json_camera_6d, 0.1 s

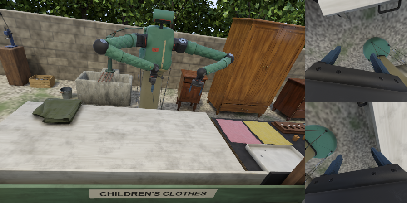R -3 -114 1518, -11 95 29, -3 29 -96, 88. L 421 -90 1550, -17 86 48, -93 -30 22, 90. Base. Camera 1565, 12 -87 -48
{"right": {"position": [-0.003, -0.114, 1.518], "rotation": [0.994, 0.111, -0.001, -0.034, 0.292, -0.956], "gripper": 0.088}, "left": {"position": [0.421, -0.090, 1.550], "rotation": [-0.330, 0.406, -0.852, -0.929, -0.299, 0.218], "gripper": 0.090}, "base": [0.000, 0.000, 0.000]}

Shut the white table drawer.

{"right": {"position": [-0.032, -0.126, 1.508], "rotation": [0.992, 0.122, -0.018, -0.057, 0.318, -0.947], "gripper": 0.088}, "left": {"position": [0.421, -0.090, 1.550], "rotation": [-0.330, 0.406, -0.852, -0.929, -0.298, 0.218], "gripper": 0.090}, "base": [0.000, 0.000, 0.000]}
